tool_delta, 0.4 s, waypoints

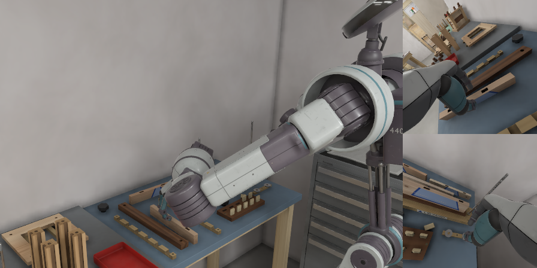R 316 739 1745, -1 100 -1, -49 1 87, 8, tips 21 38 153, 23 78 155, 9 54 93. L -90 828 1423, 0 100 0, 75 0 66, 31, tips 21 -32 153, 29 -84 154, 6 -84 154. Base. Camera 894, 1 33 94, 100 -3 0

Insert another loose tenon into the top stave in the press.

R628455559490501495501t500499500i500500500m500500500 L500500500500500500499t501500500m500500500 B500500500
